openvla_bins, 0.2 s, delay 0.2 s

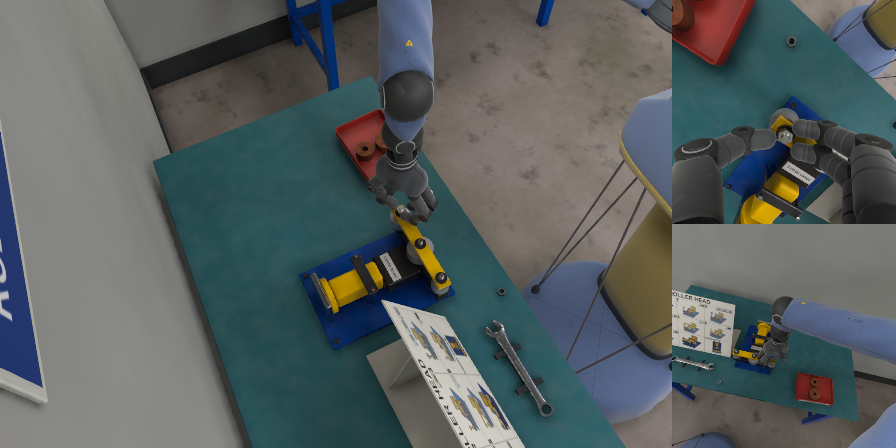R 143 -32 1245, 8 51 86, 84 42 -34, 17, tips 0 -21 159, 15 19 160, -15 19 160. Base. Camera 1182, -8 -51 -86

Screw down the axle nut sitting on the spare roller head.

128 129 128 122 91 66 29 128 128 128 128 128 128 128 128 128 128 128 128
